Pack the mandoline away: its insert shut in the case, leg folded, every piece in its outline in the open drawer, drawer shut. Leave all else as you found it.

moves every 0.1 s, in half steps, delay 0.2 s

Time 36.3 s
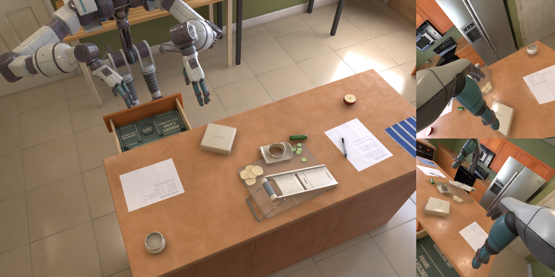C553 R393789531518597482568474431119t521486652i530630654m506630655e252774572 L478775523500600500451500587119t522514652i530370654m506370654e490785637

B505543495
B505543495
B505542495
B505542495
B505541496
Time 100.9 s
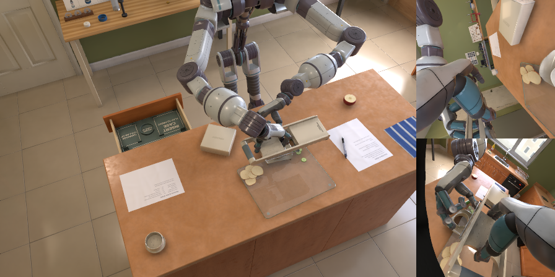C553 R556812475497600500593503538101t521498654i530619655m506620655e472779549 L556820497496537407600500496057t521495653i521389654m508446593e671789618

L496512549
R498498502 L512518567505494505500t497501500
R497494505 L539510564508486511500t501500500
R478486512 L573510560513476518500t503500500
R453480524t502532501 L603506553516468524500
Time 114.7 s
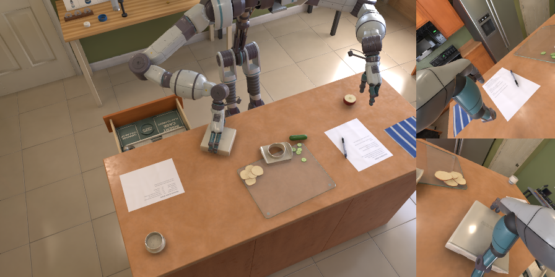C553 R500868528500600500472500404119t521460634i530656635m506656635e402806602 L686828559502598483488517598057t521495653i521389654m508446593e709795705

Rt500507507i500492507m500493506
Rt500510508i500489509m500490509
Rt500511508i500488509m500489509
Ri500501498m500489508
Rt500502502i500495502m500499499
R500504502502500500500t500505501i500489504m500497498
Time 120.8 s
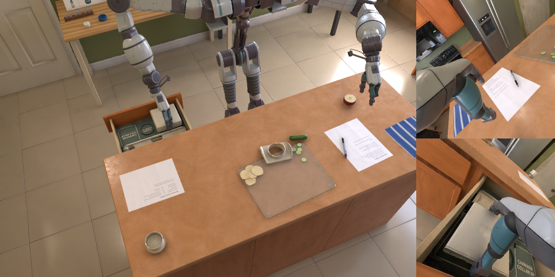C553 R419903598497600497537498407119t521473644i530642645m506642646e376750668 L686828559502598483488517598057t521495653i521389654m508446593e709795706

R503518506
R509512505
R513504506e500502490
R509504505501500496500e501508496
R502508500502500489500e499510504
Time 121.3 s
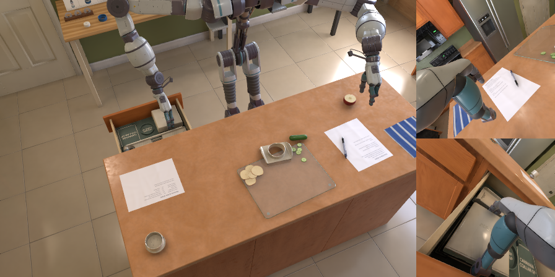C553 R420907600493600496538499407119t521473644i530642645m506642646e375752663 L686828559502598483488517598057t521495653i521389654m508446593e709795705

R497510496504500485500e499520516
R494512499506500487500e499522527
R492510501505500491500t499519506m500492502e499518520
Re500508512
hold
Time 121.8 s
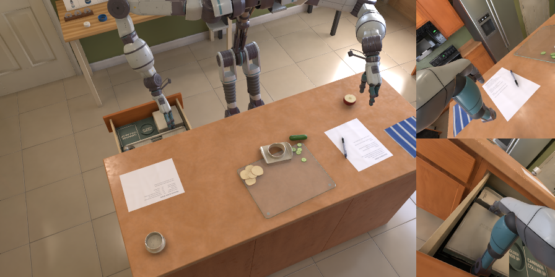C553 R420910600502600499538498407119t521473644i530642645m506642646e375755664 L686828559502598483488517598057t521495653i521389654m508446593e709795706

R502496500
hold
R500498500
R500502500
R500506500t498510504i500492503m500496501
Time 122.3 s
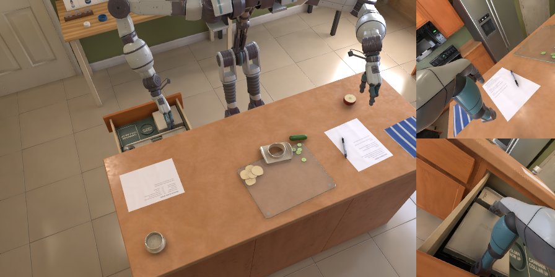C553 R420910600503600499538498407119t521473644i530642645m506642646e375756666 L687828559502598483488517598057t521495653i521389654m508446593e709795705

Rt500499500i500500501m500500501
Rt500499500i500501500m500501500
Rt499499499i500500499m500500499
Rt502499499i500499499m500500499
Rm500500499
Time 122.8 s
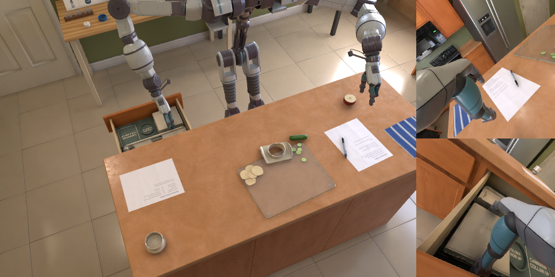C553 R420911600503600499538498407119t521472644i530645644m506644646e375757665 L686828559502598483488517598057t521495653i521389654m508446593e709795705

Rt498500499m500500499
hold
R500490500t498500499
R499472496t500500499
R500454490i499499500
R502440486t501499500
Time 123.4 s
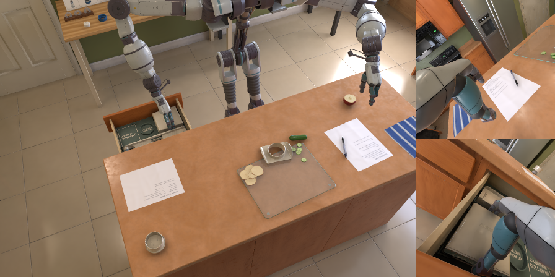C553 R420911600503600499538498407119t520471642i530645643m506645644e375757665 L686828559502598483488517598057t521495653i521389654m508446593e709795705

R506426479500492500500i500500501m500501501
R515412467500480500500i500501500
R521416458500470500500t501499500i500502500m500501500
R525432457500464500500e502520560
R525448459500462498500i500501500e498542549
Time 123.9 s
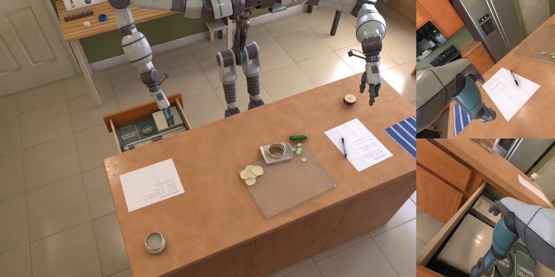C553 R422894596503600499543498410119t521470642i530644644m506645645e376746673 L686828559502598483488517598057t521495653i521389654m508446593e709795705

R527454459500460498500e497546531
R534446450500452498500e495550509
R546430435502436498500e492550475
R554416424502424498500t500504502i500496503m500497502e489546439
R557414419500420500500t500507504i500492505m500494505e492540404
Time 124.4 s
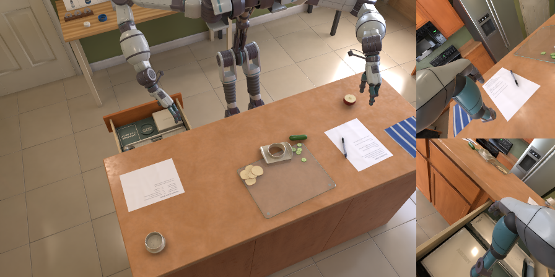C553 R428880585502600500571498430119t522470642i530646644m506646644e376753682 L686828560502598483488517598057t521495653i521389654m508446593e709795705

R561422418500418500500t500510507i500489507m500491507e497536375
R565432418502416500500t500510506i500489507m500489507e503528351
R568444421502416500500t500506504i500489506m500489506e513526339
R572454423502416500500t500506503i500488504m500489503e526524331
R571466429502420500500t500507503i500488502m500489501
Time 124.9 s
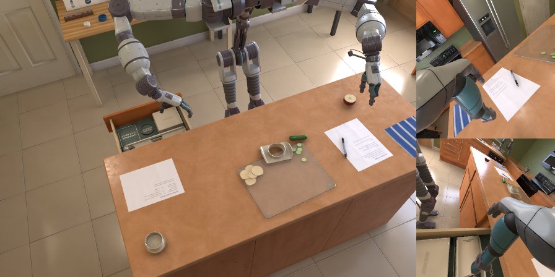C553 R443859566501600500600499492119t521479648i530636651m506637651e375763658 L686828560502598483488517598057t521495653i521389654m508446593e709795705

R572476433502424500500t500510503m500494500
R560488447502438502500t500511502i500496500m500494500
R544496462500454502500t500509501m500495501
R532500474500468502500t500502500m500499500
R529500479500472500500t500505501i500495500m500498500
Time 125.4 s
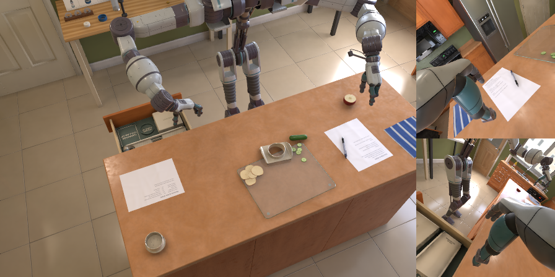C553 R460851549501600502583498555110t521492653i529620655m506623654e384767620 L687828559502599483488517598057t521495653i521389654m508446593e709795705

R538500471500462500500t500501500i500499500
R556500458500444500500t500505500i500499500m500498500
R574502447500430500500t500499500i500502500e584506376
R585502441500422502500t500499500
R591500442498418502500 L502500500500500500500
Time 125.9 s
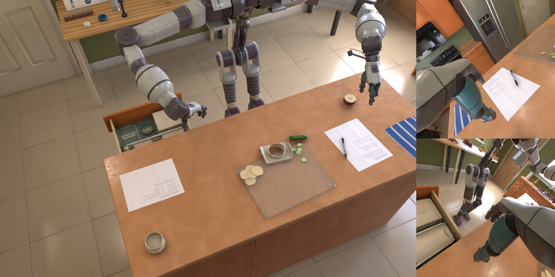C553 R469851542501600502560498580100t522498653i529618655m506619654e393769602 L686827560502598483488517598057t521495653i521389654m508446593e709795705

R594502447498416502500 L500502502
R591500454498420500500
R584498457498426500500e603498417
R569500466500440500500e586494436
R553500477498456502500
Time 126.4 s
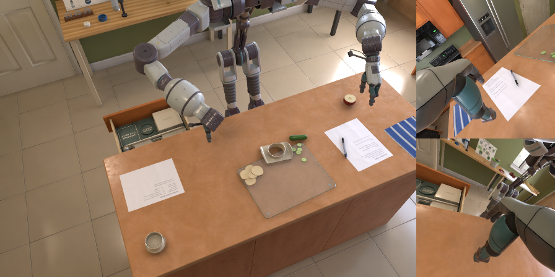C553 R491851528500600501494499600101t521497654i529619655m506619654e419771573 L687828559502599483488517598057t521495653i521389654m508446593e709794705

R538500483498468502500
R534498486498470500500e544478474
R548500482500460498500e563458465
R571500474500444498500e591436454
R592500470500428500500e612442452
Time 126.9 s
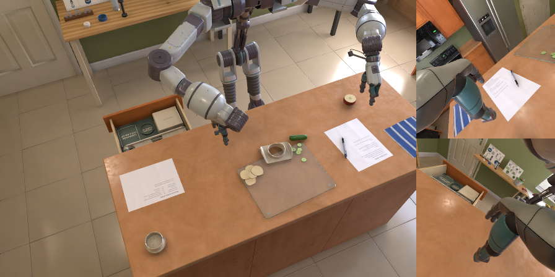C553 R504851522499600501456499590101t521497654i529619655m506619654e436769561 L686828559502598483488517598057t521495653i521389654m508446593e709795705

R604498468498420500500e615458458
R606498469498416500500e606476468
R605502474500416500500e599486473
R606502478500416498500e590486478
R610500481498416498500e582482484
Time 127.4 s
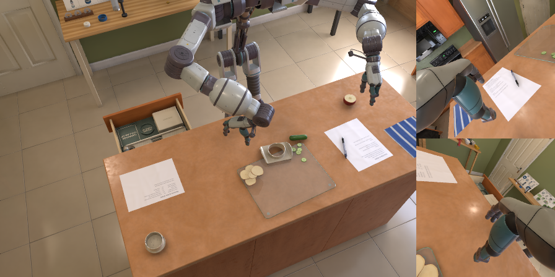C553 R526851515499600501412499548101t521497654i529619655m506619654e461758551 L687828559502599483488517598057t521495653i521389654m508446593e709794705

R613500485498416498500e577482489
R615500486500416498500e572482492
R611498487500420498500e560482496
R604502490499424496500e550486497
R586500491499436496500
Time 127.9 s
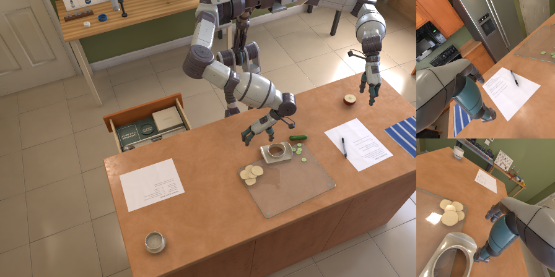C553 R554851510499600501403499477101t521497654i529619655m506619654e482754547 L687828559502598483488517598057t521495653i521389654m508446593e709795705

R562500493497452496500
R538502496497472496500
R516502497500488498500
R504500499
R500500500500500498500
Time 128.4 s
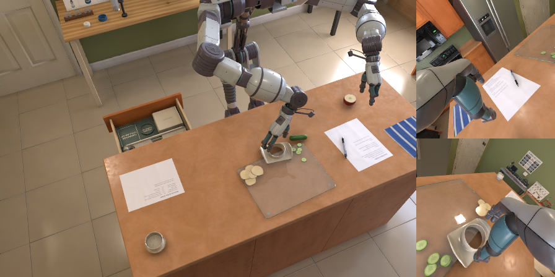C553 R573851508499600500425499433101t521497654i529619655m506619654e492751547 L687828560502598483488517598057t521495653i521389654m508446593e709795705

hold
R500504500t500501500i500499500m500499500
R503520493
R506538485500498500500t500506501i500496501m500497501
R507548485t500499500i500501500m500499500
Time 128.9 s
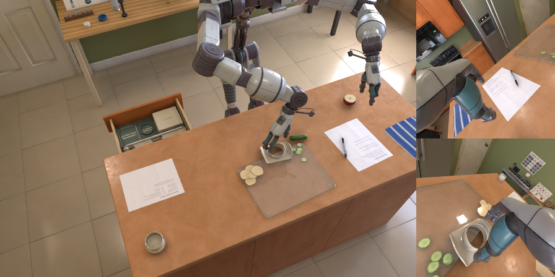C553 R574851508500600500426500433101t521497654i529618655m506619654e491751547 L686828560502598483488517598057t521495653i521389654m508446593e709795705

R504546489t500503500i500498500m500498500
R501538496t500506500i500496500m500498500
R500532498t500509501i500494501m500497500
R500520502t500497499i500502499m500502500
R500508500
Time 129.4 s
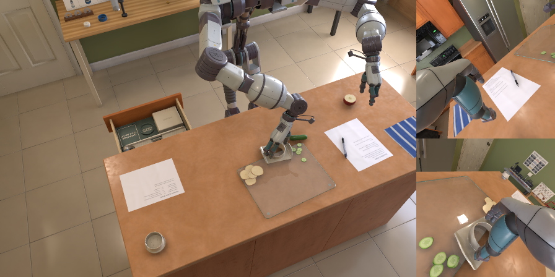C553 R575861505500600500427500432094t522502654i529615655m506616654e495757546 L687828559502598483488517598057t521495653i521389654m508446593e709795705

Rm500503500
Rt500501500i500499500m500498500
Rt500506500i500494500m500495500
Ri500493500
Rt500505500i500494500m500495500
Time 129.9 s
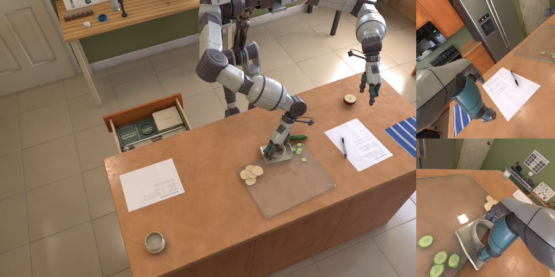C553 R575864505500600500427500432096t521500653i529616654m506617654e495759546 L687828560502598483488517598057t521495653i521389654m508446593e709795705

Rt500505500i500494500m500495500
Rt500505500i500493500m500495500
Rt499500500i500499500m500495500
Rt500505501i500496501m500499500
Rt501515500i500491500m500497499
Rt501525499i500485500m500495499
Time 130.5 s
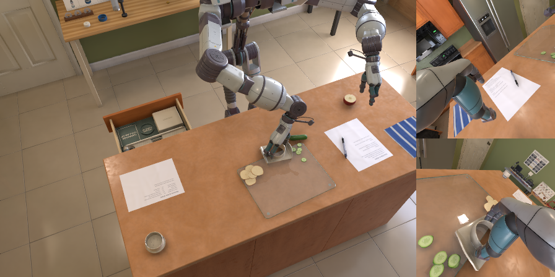C553 R575864505500600500427500432083t521505653i529608654m506609655e495759546 L686828559502598483488517598057t521495653i521389654m508446593e709795705

Rt501526498i500484499m500493499
R500494500t501525498i500483499m500491499
R500488500
R500480500
R500480500i499483499
